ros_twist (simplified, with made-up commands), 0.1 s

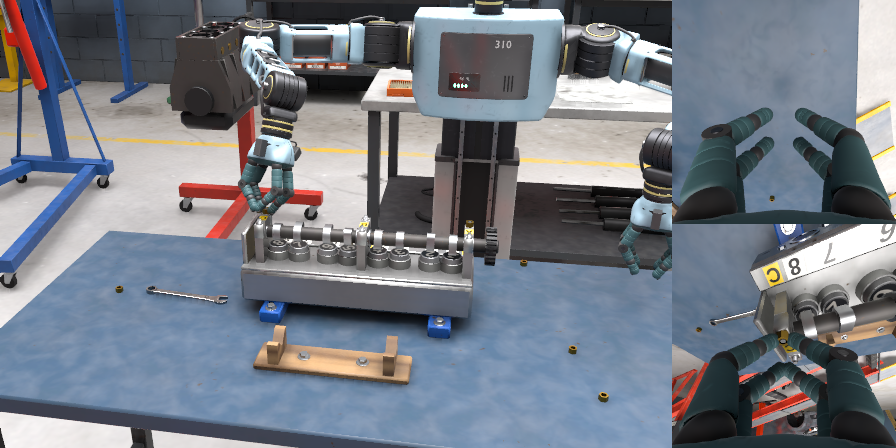R 525 -397 987, 39 -13 -91, 32 95 0, 6, tips 18 -12 130, 19 10 130, -19 5 128, -19 -4 128. L 474 314 901, 1 0 -100, 23 97 0, 22, tips 19 19 131, 19 -19 131, -19 -19 131, -19 18 131. Base. Camera 1728 -16 1516, -89 -18 -41, -19 98 -1

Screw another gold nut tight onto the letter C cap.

right_twist: {linear: {x: 0.000, y: 0.000, z: 0.000}, angular: {x: 0.00, y: 0.00, z: 0.00}}
right_gripper: {position: 0.000}
right_thumb: {thumb_x: 0.000, thumb_y: -0.160, thumb_z: 0.080}
right_index: {index_x: 0.000, index_y: 0.260, index_z: 0.140}
right_middle: {middle_x: 0.000, middle_y: 0.210, middle_z: 0.140}
right_ring: {ring_x: 0.000, ring_y: -0.230, ring_z: 0.140}
left_twist: {linear: {x: 0.000, y: 0.000, z: 0.000}, angular: {x: 0.00, y: 0.00, z: 0.00}}
left_gripper: {position: 0.022}
left_thumb: {thumb_x: 0.000, thumb_y: 0.000, thumb_z: 0.000}
left_index: {index_x: 0.000, index_y: 0.000, index_z: 0.000}
left_middle: {middle_x: 0.000, middle_y: 0.000, middle_z: 0.000}
left_ring: {ring_x: 0.000, ring_y: 0.000, ring_z: 0.000}
cmd_vel: {linear: {x: 0.000, y: 0.000}, angular: {z: 0.00}}
